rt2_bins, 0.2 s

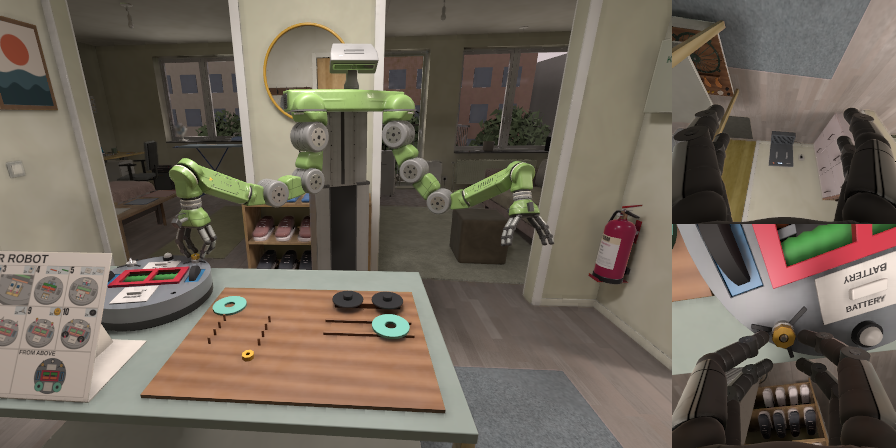R 252 -633 95, 0 -1 -100, -51 -86 1, 31, tips 18 -23 147, 18 23 147, -18 22 147, -18 -22 146. L 550 454 73, 41 -14 -90, 32 95 0, 126, tips 18 74 147, 18 -74 147, -18 -74 147, -18 74 147. Base. Camera 1327 -557 506, -89 33 -31, 35 94 -1

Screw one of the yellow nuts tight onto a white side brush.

0 127 123 128 129 129 205 194 128 128 128 128 128 128 128 128 128 128 128 128 128 128 128 128 128 128 0 128 128 128 128 128 128 128 128 128 128 128 128 128 128 128
